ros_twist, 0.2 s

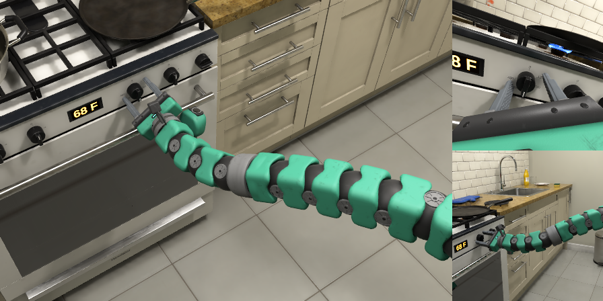R 977 222 834, 100 0 1, 0 -87 50, 60. Camera 35 640 1870, 50 -37 -78, -57 -82 3

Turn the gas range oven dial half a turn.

twist: {linear: {x: 0.000, y: 0.000, z: 0.000}, angular: {x: 0.00, y: 0.00, z: 0.00}}
gripper: {position: 0.060}
